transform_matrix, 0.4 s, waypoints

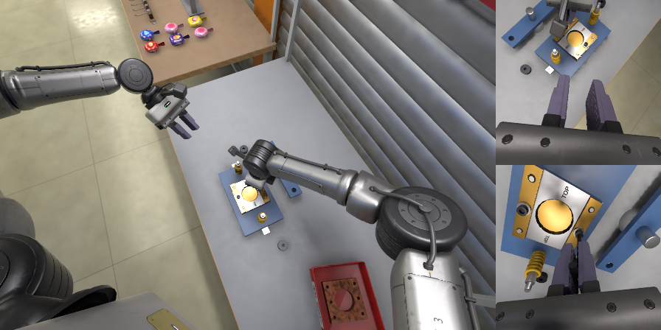R 436 134 132, 4 0 -100, 99 9 4, 6. L 400 346 292, 0 -71 -71, -100 0 0, 24. Base. Head 33 66. Camera 210 32 799, 34 22 -91, 54 -84 0
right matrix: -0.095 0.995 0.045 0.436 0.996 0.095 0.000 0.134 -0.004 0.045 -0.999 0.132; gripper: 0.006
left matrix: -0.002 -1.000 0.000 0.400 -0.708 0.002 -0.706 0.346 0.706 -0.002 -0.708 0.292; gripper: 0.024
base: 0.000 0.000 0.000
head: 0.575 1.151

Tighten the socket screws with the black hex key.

right matrix: -0.094 0.996 0.000 0.439 0.996 0.094 0.002 0.134 0.002 0.000 -1.000 0.130; gripper: 0.000
left matrix: -0.002 -1.000 0.000 0.400 -0.709 0.002 -0.706 0.346 0.706 -0.001 -0.709 0.292
head: 0.573 1.151
